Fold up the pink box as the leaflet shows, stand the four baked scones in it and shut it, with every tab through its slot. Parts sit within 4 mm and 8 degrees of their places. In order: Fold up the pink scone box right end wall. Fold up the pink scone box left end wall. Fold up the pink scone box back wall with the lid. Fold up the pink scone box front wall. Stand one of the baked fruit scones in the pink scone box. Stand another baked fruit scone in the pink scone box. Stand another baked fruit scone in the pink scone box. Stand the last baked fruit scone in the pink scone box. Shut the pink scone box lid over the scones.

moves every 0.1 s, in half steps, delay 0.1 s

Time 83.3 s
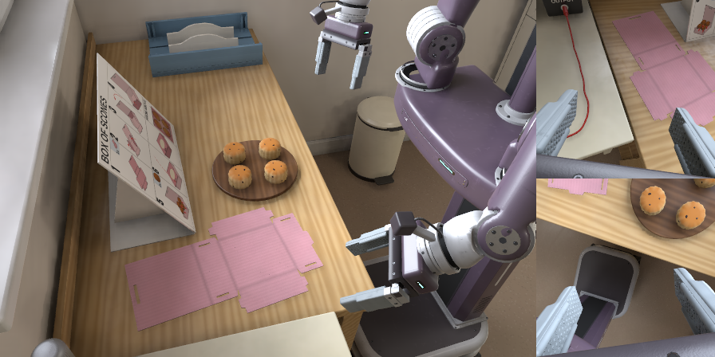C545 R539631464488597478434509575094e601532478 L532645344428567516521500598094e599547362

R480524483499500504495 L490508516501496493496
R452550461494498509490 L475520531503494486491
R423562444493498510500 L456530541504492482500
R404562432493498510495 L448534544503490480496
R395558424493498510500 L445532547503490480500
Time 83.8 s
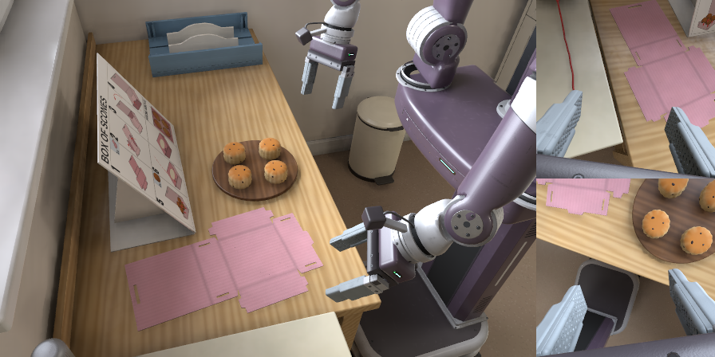C545 R528642455484595475433508574079e586533477 L526650350434574514517496599081e594548364

R395552421492500511497 L446530545503490480496
R395546418492500511500 L445528547501490482500
R396542414493500510496 L445526547501490482495
R398540410493500510500 L444524548500490483500
R399538408493498510500 L446524548500492483500
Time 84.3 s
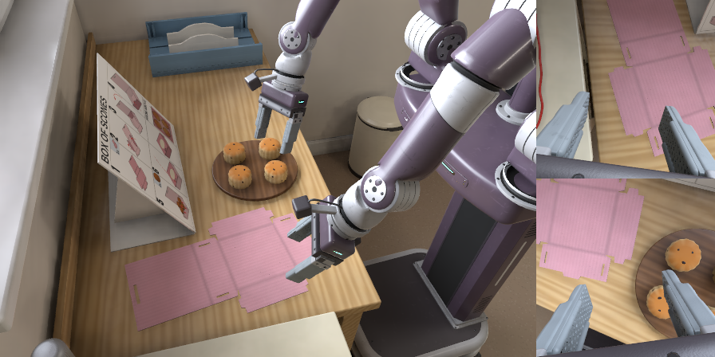C545 R500656433478593470432507573072e555546465 L511658362448585509506493600072e579551370

R415530418493498510500 L453520544500494486500
R435520435493500507500 L463514534500494489500
R465508462 L480506520
R489500486497500503497 L496500507500498500497
R500496497500500503497 L503496500500500500497
